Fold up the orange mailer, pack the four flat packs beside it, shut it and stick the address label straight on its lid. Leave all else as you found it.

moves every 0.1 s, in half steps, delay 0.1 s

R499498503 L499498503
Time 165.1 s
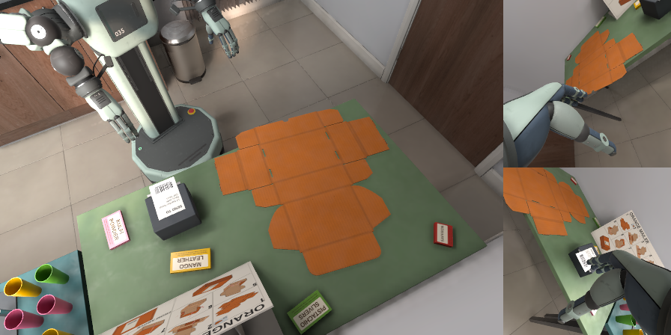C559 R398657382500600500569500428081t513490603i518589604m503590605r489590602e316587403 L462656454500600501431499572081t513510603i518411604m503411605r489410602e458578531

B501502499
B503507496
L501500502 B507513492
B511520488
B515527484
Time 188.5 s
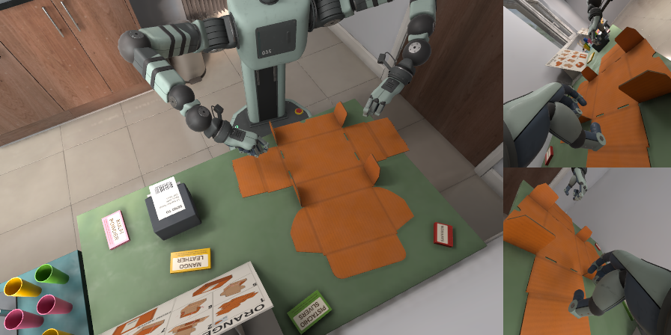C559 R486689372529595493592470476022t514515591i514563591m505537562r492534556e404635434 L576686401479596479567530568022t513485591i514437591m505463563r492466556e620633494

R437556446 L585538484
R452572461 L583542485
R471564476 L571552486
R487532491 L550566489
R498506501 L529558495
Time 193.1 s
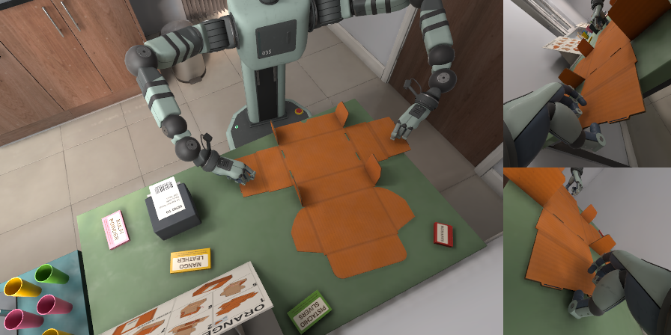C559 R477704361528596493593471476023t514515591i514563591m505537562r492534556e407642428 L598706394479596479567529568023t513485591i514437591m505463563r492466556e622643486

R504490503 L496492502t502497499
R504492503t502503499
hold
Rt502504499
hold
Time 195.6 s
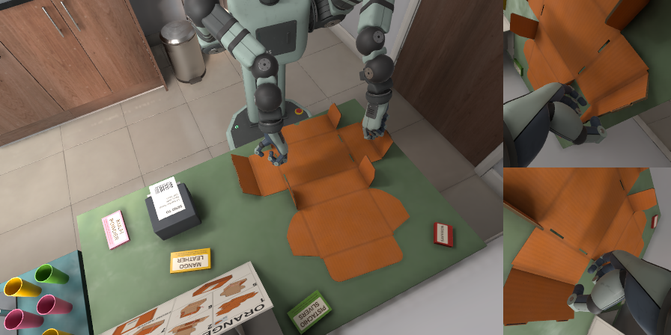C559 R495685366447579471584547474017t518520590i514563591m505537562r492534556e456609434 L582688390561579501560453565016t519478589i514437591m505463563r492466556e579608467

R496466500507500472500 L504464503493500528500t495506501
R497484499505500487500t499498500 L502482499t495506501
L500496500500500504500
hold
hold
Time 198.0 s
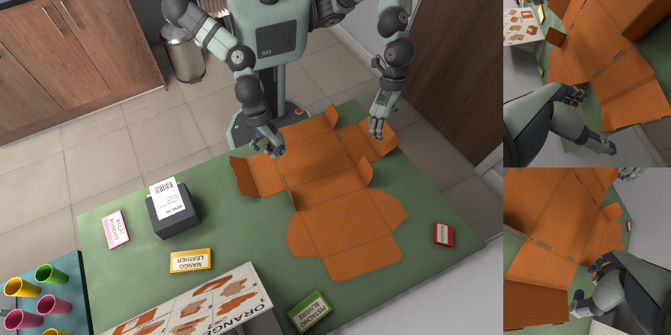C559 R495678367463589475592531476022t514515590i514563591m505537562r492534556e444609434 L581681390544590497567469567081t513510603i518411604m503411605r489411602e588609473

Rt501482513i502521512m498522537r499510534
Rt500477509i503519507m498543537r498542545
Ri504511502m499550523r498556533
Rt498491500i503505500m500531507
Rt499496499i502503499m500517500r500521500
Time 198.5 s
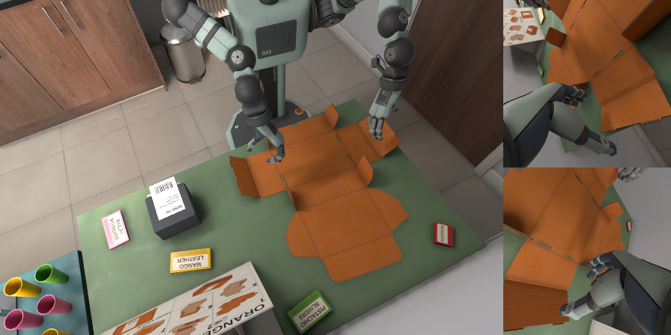C559 R495678367463589475592531476074t514493604i516586605m503572605r490565603e444609434 L581681390544590497567469567081t513511603i518411604m503410605r489410602e588609473

Rr500508498
Rr500504499
R502498499501496497500t500507501i500499500m500495500r500499500 L485498501499504503500
R509498491502488495500t500511501i500496500m500491500r500493500 L446496499496516511500
R512498483502480490500t500514501i500494500m500488500r500489500 L415494498498524519500
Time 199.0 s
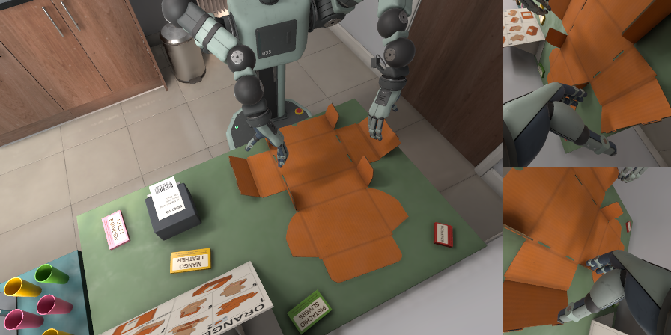C559 R495678366464590475592531477081t513490603i518585605m503588605r490589602e444609434 L580681390544590496568470567081t513511603i518411604m503410605r489410602e588609473

R515498480502476490500t499513500i500493499m500488500r500489500 L403492497497528521500
R515498480502476490500t499512500m500488500r500489500 L403494497497530521500
R516498481502476490500t500512500i500494499m500489500r500489500 L405494497497530521500
R516498481502478490500t500512500i500493500m500489500r500489500 L405496497497528521500e504524471
R515498480504476489500t500512500i500490500m500489500r500489500 L403500497497528521500
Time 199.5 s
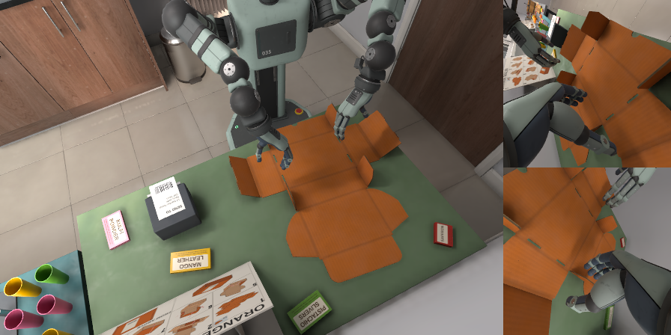C559 R500678361478593471597522497050t512510604i517575605m503570605r490572602e444614429 L555680388524596485587486547081t513511603i518411604m503410605r489410602e589611470

R515498480504476489500t500510500i500489500m500489500r500489500 L413516495498524519500
R516500479501476488500t500502500i500489500m500495500r500495500 L428544492497516512500
R519502475502478490500t500502500i500489500m500496500r500495500 L445570491499508507500
R524508466502480490500t500502500i500495500m500498500r500496500 L458586491500504504500
R529514459501482493500t500501500m500499500 L472580491
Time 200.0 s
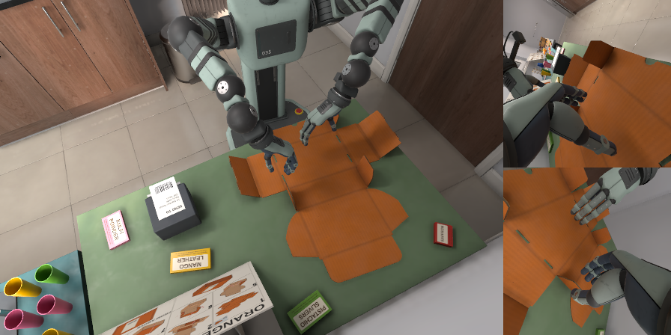C559 R505678354494595471597512520026t513520604i517560606m503558605r490560602e447622423 L533689386507598481595499531081t513511603i518411604m503410605r489410602e587619460

R532522456t501513497i500493498m500495499 L488556497
R528522462t500501500i500498500m500499500 L496534502
R515512484t501508498i500494499m500497499 L502526504
R504502498t500495502i500502501m500502501 L500522504
Rt500496501 L499510503
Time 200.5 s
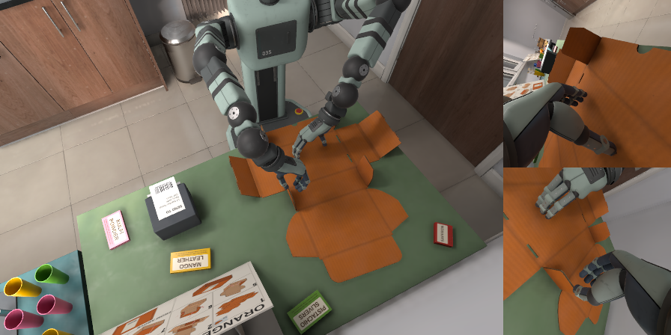C559 R512683344500596472596508528015t513527603i517554605m503554605r490556602e459635415 L529704385506598481595500530081t513511603i518411604m503410605r489410602e585625454

hold
hold
hold
hold
L501506502t500499500
L501512502m501499500
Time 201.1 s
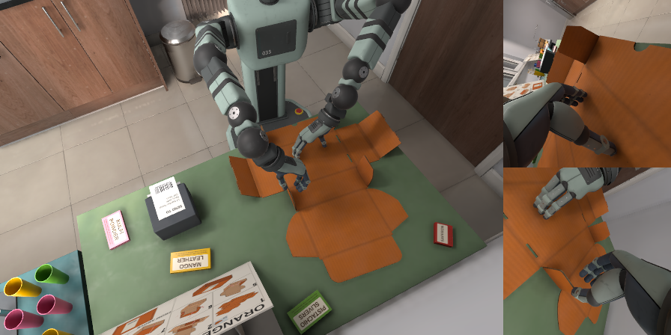C559 R512683344500596471596508527020t513523605i517555605m503556606r490556602e459635415 L529705385506598480595501530081t513511603i518411604m503411605r489410602e585626453

L501518502
L501522502
L501526502
Lt500498501m501498501
Lt500496501i501500500
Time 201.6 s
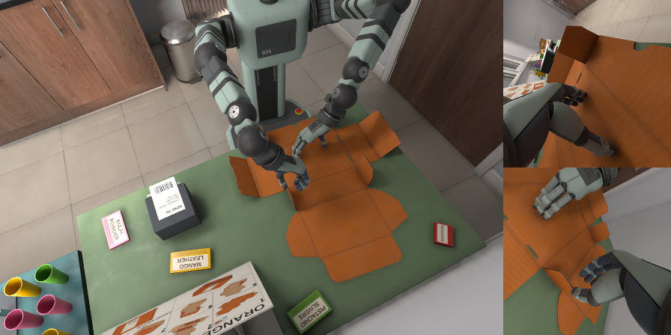C559 R512683345500596471596508527020t513523605i517555605m503556606r490556602e459636415 L529705385505598479595501530081t512512602i517411604m503412605r489410602e585626453

Lm501497501
Lt501495501
L504528503t501494501i501501499
L503532501t501493501i501502500m501496500
L501534502
Lt501494501i500505502
Lt501495501i500507503
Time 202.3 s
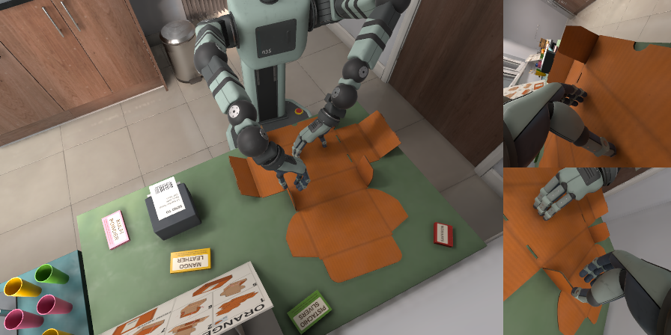C559 R512683345500596471596508527020t513523605i517555605m503556606r490556602e460636415 L529705385506597478595501530081t512511602i518411603m503411605r489410602e585626453

Li500508503
Lt502495501i500509502m502496500
Li500510502
Li501510502
hold
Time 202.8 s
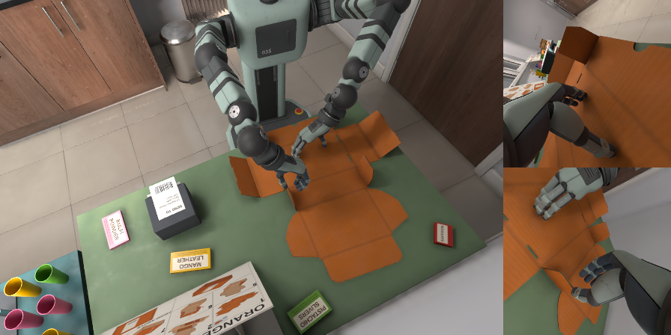C559 R512683345500596471596508527020t513523605i517555605m503556606r490556602e460636415 L529705385505598479595502530081t512512602i517412604m504408605r489410602e585627453

Li501511503m500500501
Li501513503m499501501
Lm499502500
L503536501t503493502
Lm499503500
hold
L505536502t503493502i502512503
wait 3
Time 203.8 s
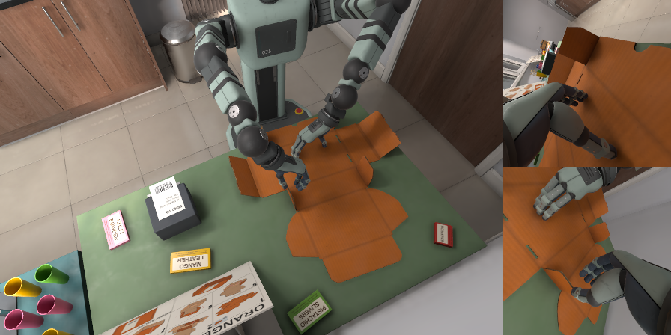C559 R512683345500596471596508527020t513523605i517555605m503556606r490556602e460636415 L528705385504598478596503529081t512513602i517414605m504410606r489410602e586627453

hold
Lt503493501i502511502
R499504498
R499520494
R498540487 Lt504493502
R499548485
R499544485 Li502513503
R500528491
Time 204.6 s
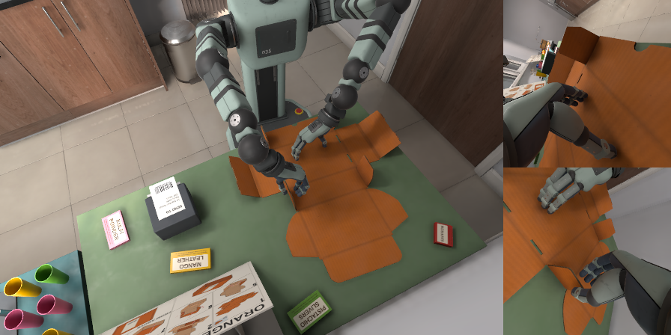C559 R512690343500596471596508527020t513523605i517555605m503556606r490556602e461640413 L528705385504598478596503530081t512513601i517413605m504410605r489410602e585627453

Lt503492502
hold
Rt500502500i500498500m500497500r500498500 Li502512502
Rt500505500i500495500m500494500r500495500
Rt500505500i500494500r500495500
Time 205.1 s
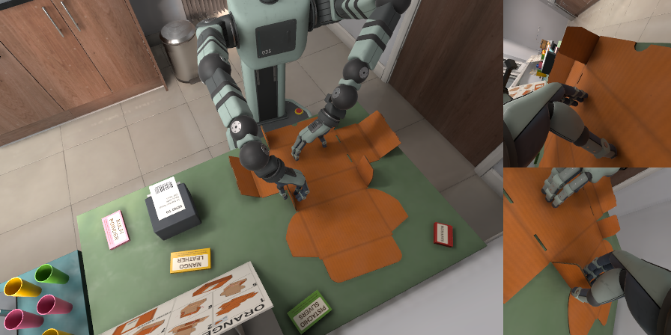C559 R512693342500596471596508527018t513524605i517555605m503555606r490555602e461643413 L528705384504598478595503530081t512513602i518413605m504410606r489410602e585627453

Rt500505500i500494500m500494499r500495500
Rt500505500i500494500m500494500r500495500
Rt500505500i500494500m500494500r500495500
Rt500505500i500494500m500495500r500495500
Rt500505500i500495500m500495500r500495500
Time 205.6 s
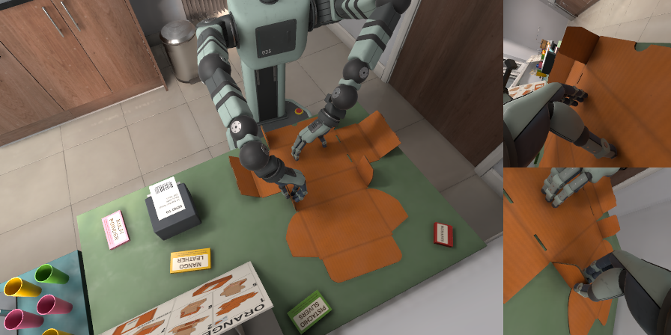C559 R512693342500596471596508527002t513531605i518546606m503546606r490547602e461643413 L528705384504598478595503530081t512513602i518413605m504410606r489410602e585627453

Rt500505498i500496498m500498499r500493500
Rt501513495i499493497m500497498r500494500
Rt502520491i499489495m501495496
Rt502521490i499488494m501494496r501496498
Rt502521491i499487495m501493497r501495498
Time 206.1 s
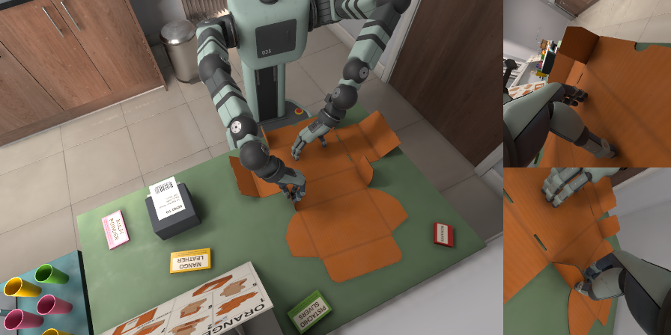C559 R512693342500596471596508527000t513533604i517544605m503544605r489542603e461643413 L528705384504598478595503530081t512513602i518413605m504410606r489410602e585627453

R495498504495500498500
R493492514487500495500i499488495r501496498
R492488520484500494500m500494497r501495498 Lt503492502
R492490521485500496500
R492492521485502496500
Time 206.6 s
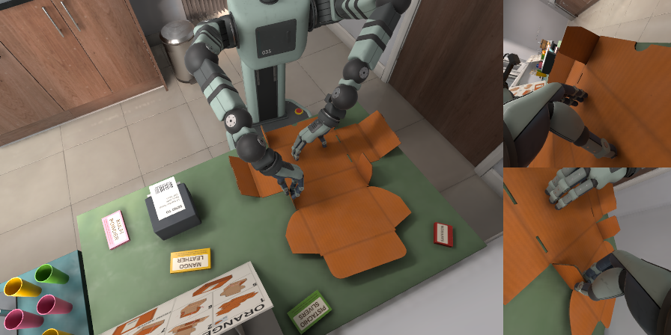C559 R512691344503592462596508527000t513532604i516543605m504543605r489541603e454635415 L528705384504598479595503530081t513513602i518413605m504410606r489410602e585627453

R492492524487502495500e452472516
R491494528487500495500 Li501512503
R492494530488500494500
R491498537494500496500 Li500512503
R489504543t503523490i501490496m500496498
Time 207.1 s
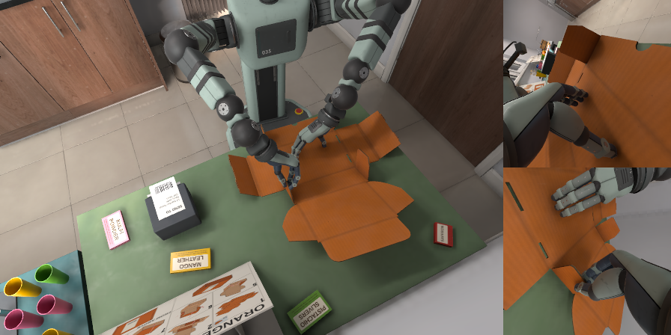C559 R510689350507586449596507526000t512531605i516542605m504542605r489541603e442627419 L528705385504598479596503529081t513513602i519413605m504410606r489410602e585627453

R488510545 Li499512503
R488520544 L505536502
R487530542t506523490i500492496m500497499r501495497
R489538536 Li500512502
R490544529t508523490 L504538500i500511502
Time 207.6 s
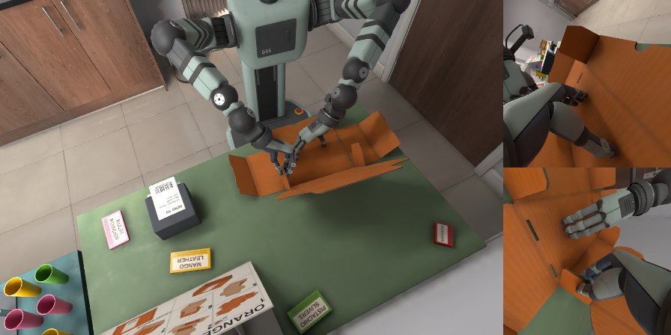C559 R508691361508585448596507526000t509531604i518542605m503542605r489541603e434623424 L528705385504598479596502529081t512513602i518413605m503410605r489410602e585627453

R491548522
R492540511 Lt504493502i500511502
R493526499 L506538499
Li500512503
hold
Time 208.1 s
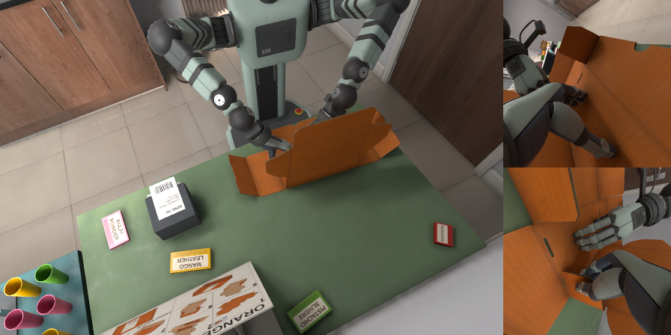C559 R507696366508585448596507527000t511532604i518543605m503542605r489541602e431624424 L528705385504598478596503529081t511513602i517413605m503411605r489410602e585627453

Rt507522490i498489495r502496498 Lt505493501
Lt505494501
hold
hold
Lt506494501m500500499
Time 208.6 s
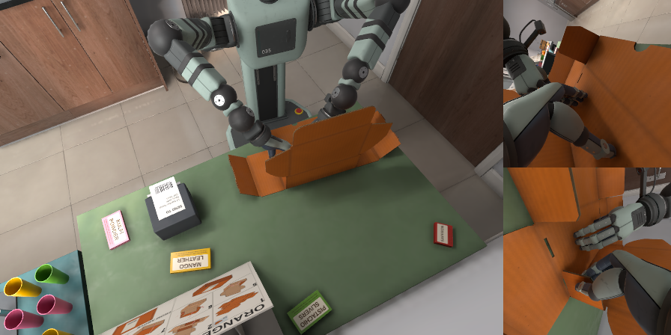C559 R507696366508585449596507527000t511533604i515543605m503543605r490541602e431624424 L528705385504598478596502529081t512513602i517413605m503410605r489410602e585627453

hold
Lt506494502
Lm500500501
Rt507522490r500497498 Lt506493502m500500501
Li501512502
Lt507492502
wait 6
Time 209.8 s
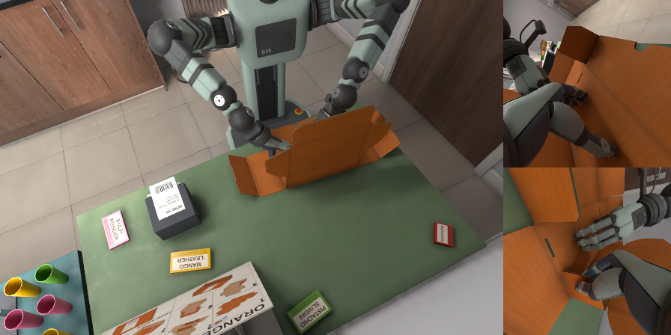C559 R507696366508586449596507527000t512533604i515543605m503543605r489542602e431624424 L528705385504598478596502529081t512513602i518413604m503410605r489410602e585627453

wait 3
Li500513503
Rt508528485i501485493m501494497
R497516493t510539474i500478488m501490495r501495498
R497518493t510539472i500477487m501490494
Rt510539472 Lt507492502
Rm503491495
hold
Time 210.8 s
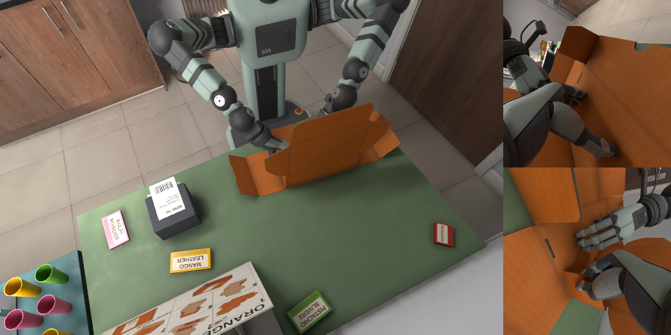C559 R507696366508586449596507527000t513534604i517543605m501543605r489542602e431624424 L528705385504598478596502529081t512513602i518413605m503410605r489410602e585627453

hold
R494518492t508538473m499487493
L507536501t503486504i500511503m500502500r500503500
L513514505499498494500t501485503i500510501m500505500r500506500
R494520492m500489494 L520490510495498494500t501482503i500512501m500509500r500509500
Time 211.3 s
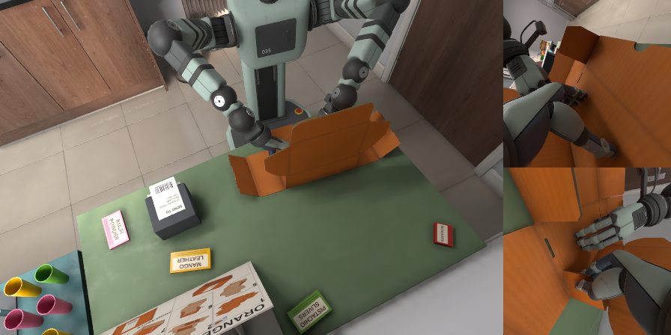C559 R507696366508586449596507527000t513534604i517544605m503543605r489542602e431624424 L528705385505597478596502529081t512512602i517412605m503410605r489412602e585627453

L523466511491500495500t501483502i501513501m500511500r500510500
R494518496t506538474i498475486m501488493 L520446510489500496500t500488500i500510500m500511500r500511500
L518440514489500496500t500491500i500509500m500511500r500511500
R495516498 L519442516491500495500t500492500i500510500m500512500r500511500
L524450522490500494500t500491500i500510500m500512500r500511500
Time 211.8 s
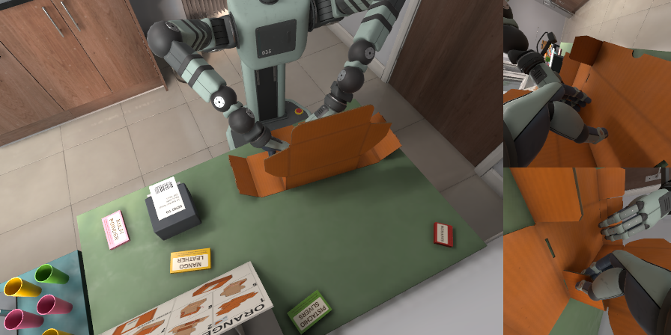C559 R507697365508586449596507527000t512534604i517544606m503543605r489542602e431624424 L534693388509595470596500529049t513490605i517430606m503427605r489427602e589619461

R494518496 L528458531489500492500t500491500i500510500m500512500r500512500e522476547
L532466538489498490500t500491500i500506500m500511500r500512500
L534474544490496489500t500497500i500507500m500505500r500505500
L533482546490496489500t500496500m500505500r500504500
L532484549489498490500t501485495i500512497m500505498
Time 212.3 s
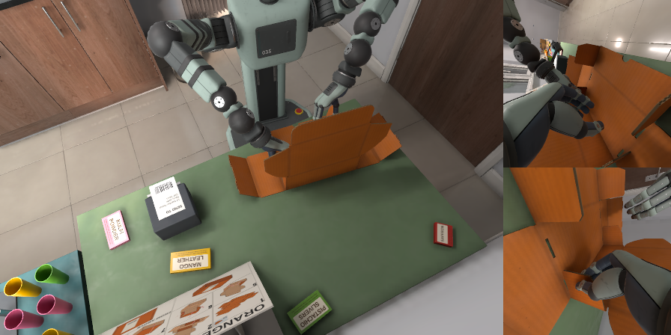C559 R507697365508586449596507527000t512534604i517543606m503543605r489542602e431624424 L543683397517590461595495531025t513479605i518442606m503441605r489442602e594612475

L528492553489498492500t500498500i500501500m500502500r500501500
L520502557488498494500t500501500i500499500m500501500r500501500
L516510561488498494500
L512512557488500494500i500498500e534516544
L506508535e526518523
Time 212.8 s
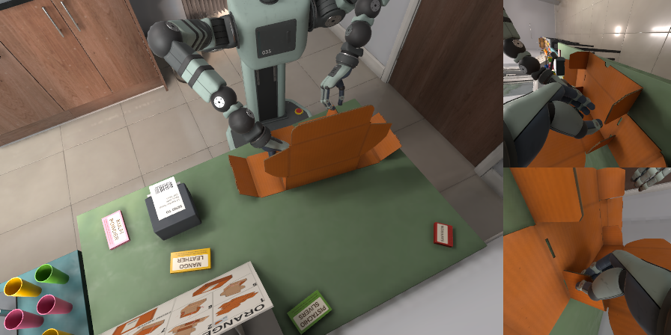C559 R507697365508586449596507526000t512534604i517543606m503543605r489542602e431624424 L549682412524584451594493533019t513476604i518445605m503444605r489444602e601610491

Rt508538474i498474485m502487492 L501502511497500499500
hold
hold
hold
hold
L501502497
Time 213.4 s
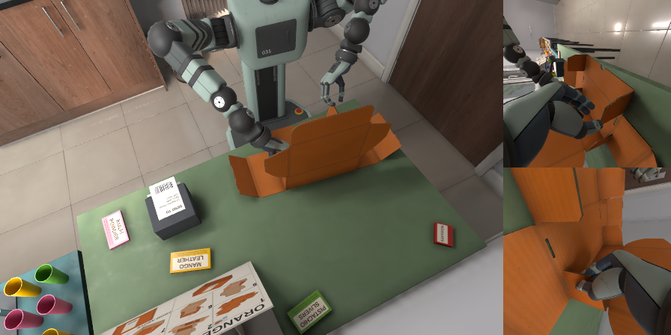C559 R507697365508586449596507526000t512534604i517543606m503543605r489541602e431624424 L550683415524582449594493533020t513477604i518445605m503444605r489444602e605612494

hold
R495518498
hold
hold
L501522493495500498500
L502544486489500496500
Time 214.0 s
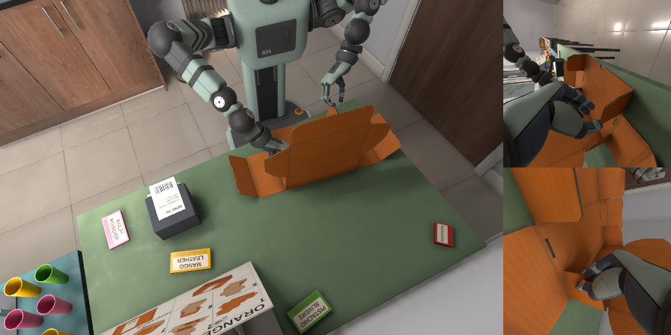C559 R507697365508585449596507526000t512534604i517543606m503543605r489541602e431624424 L550683415524582448594493533020t513477604i518445605m503444605r489444602e605613494

L503556483487502495500
L502552486488502497500
L501530493
R495516498 L501510497497500499500
hold
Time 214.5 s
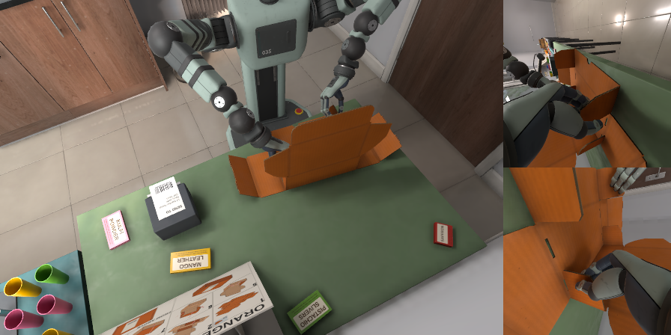C559 R507697365508586449596507526000t512534604i517543606m503542604r489541602e431624424 L551694411526577441594494533020t513477604i518445605m503444605r489444602e607617486

L498500501t500498500i500502500m500502500r500501500
Lt500495500i500505500m500505500r500505500
hold
Lt500495500i500505500m500505500r500505500
Lt500496500i500505500m500505500r500505500
Lt500496500i500505500m500505500r500505500
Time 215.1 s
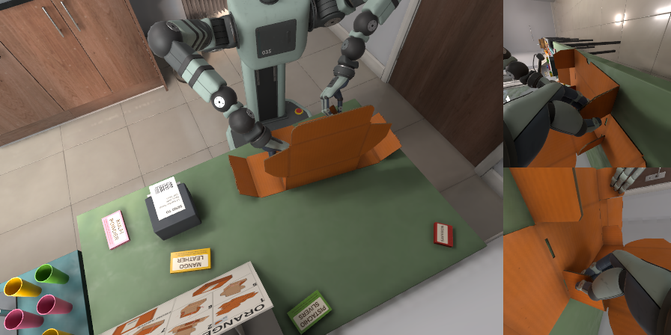C559 R507697365508586449596507526000t512534604i517543606m503542604r489541602e431624424 L551694411526576441594493533011t513472604i518449605m503449605r489449602e607617486

Lt500496500i500506500m500505500r500505500
Lt500496500i500506500m500505500r500505500
L499500498503500501500t500495500i500504500m500505500r500505500
L501496493512500503500t500494498i500504498m500501499r500506500
Ri498474484m501487493r501497499 L502494486522502505500t502483493i499509496m500503498
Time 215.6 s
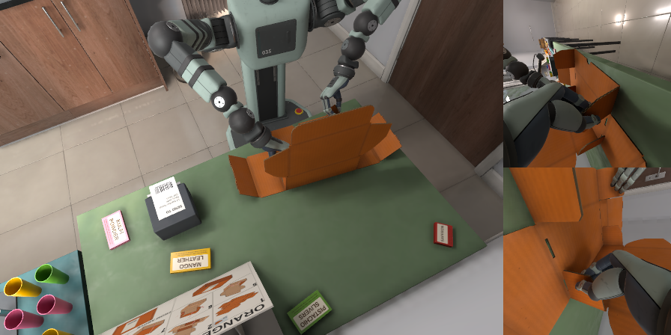C559 R507697365508586449596507526000t512534604i517543606m503542604r489541602e431624424 L551694411526577441594493533001t513469605i518455606m503456606r489456602e607617486

L505492482526500508500t503474487i499515493m501505496
L505492482528500509500t503473486i498515492m501506496r501505498
L503490483528500509500t503473486i500517492m501508496r502506497
Rm500488493r500496498 L502492481528500509500m500507497
L504494480528500509500i498515493r501505498
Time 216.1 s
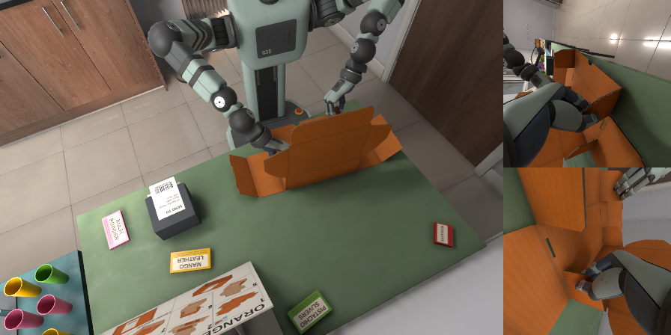C559 R507696365508586449596507526000t513534604i517543606m504542605r490541602e431624424 L552693408520590461595492531000t514467604i518457605m504457604r489459602e604616483

L504496480528500509500r501504498
Rm499490495r501497499 L504496480528498509500
L503498479528498509500
Rm498492496 L503500479528500509500
Rm497494497 L504500480528500507500
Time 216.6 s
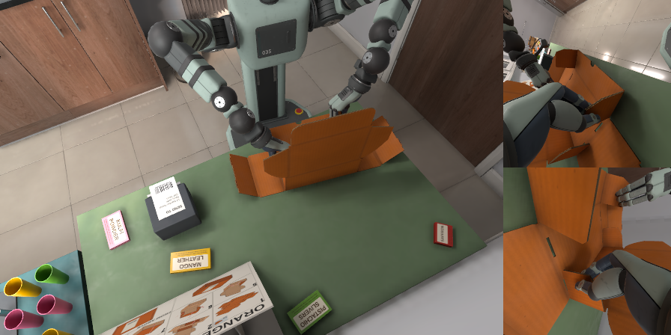C559 R507696365508585449596507526000t513534604i517543605m507542605r489541602e431624424 L553692404512598487596492528000t514468605i517458605m504458604r490459602e599617474

Rm498492496 L504504480528498507500
Rm501487492 L505506478530498508500t502472486m500505498r500503498
L507512472528498509500
L508522465523498507500
L510540460514500502500
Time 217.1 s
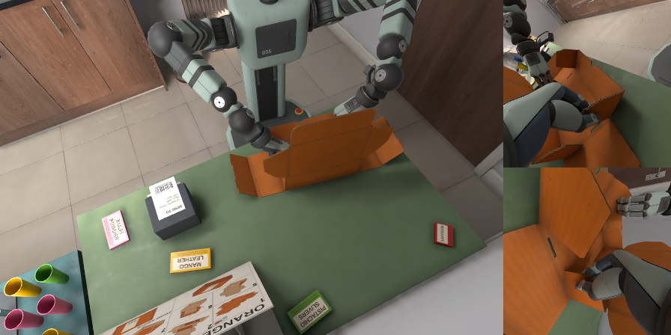C559 R507697365508585449596507526000t512534604i517543606m504542605r490541602e431624424 L554692399505599513596492526000t513468605i517458605m503458605r489459602e594622463

R494518501 L511558457
L509552473t503472486i499515493m501506496r501503499
L504532494
hold
hold
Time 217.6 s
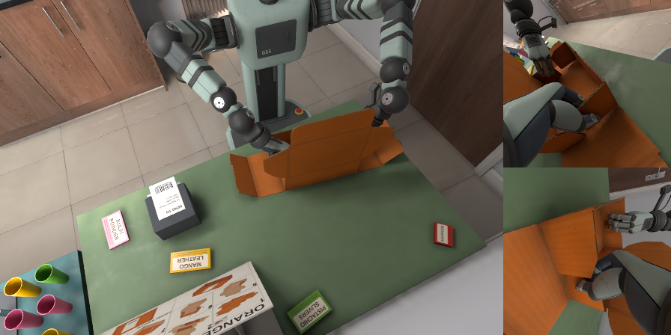C559 R507697365508585449596507526000t512534604i517543606m503542605r490541602e431624424 L556698390504598518596492526000t513467605i518458605m503458605r490458602e589628454

Rt507536477i498475486m501488494
R495526503493504499500t506530483i499479489m501491495r500498499
R495532504480506496500t505525488i499482491m501492496r500499500
R495534504476506496500t503522490i499486494m500494497r501497499
R495536504479506497500t503520492i500488495m498495497r501497499
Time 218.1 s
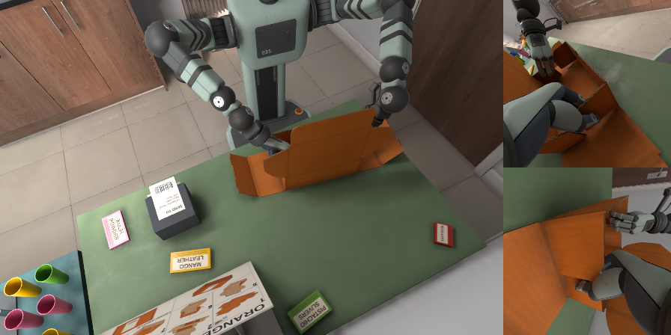C559 R507697365510579439597506523000t511533604i517543605m506542605r489542602e429624425 L556698390504598518596492526000t513468605i518458605m503458604r490458602e589628454

R495538503479508497500t504518493i500490496
R496536502479506497500t504517494m500496498
R495528503488504499500t505517494i497492496
R494526501498502501500t505517494r500498499
Rt505516495i498493497
